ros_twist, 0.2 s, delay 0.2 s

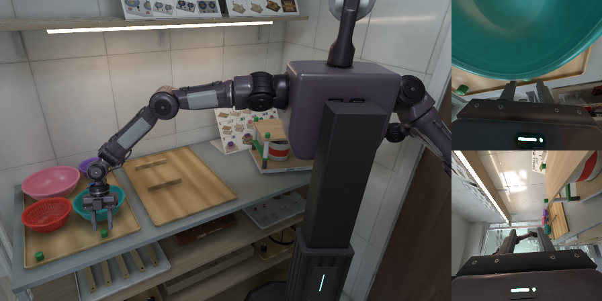R 331 -173 314, 26 97 2, 2 2 -100, 44. L -5 768 47, -34 -4 -94, 13 -99 0, 42. Base. Camera -843 352 823, 88 -2 -48, -1 -100 2

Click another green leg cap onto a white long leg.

right_twist: {linear: {x: 0.000, y: 0.000, z: 0.000}, angular: {x: 0.00, y: 0.00, z: 0.00}}
right_gripper: {position: 0.044}
left_twist: {linear: {x: 0.001, y: -0.003, z: -0.024}, angular: {x: 0.00, y: -0.03, z: 0.00}}
left_gripper: {position: 0.002}
cmd_vel: {linear: {x: 0.000, y: 0.000}, angular: {z: 0.00}}
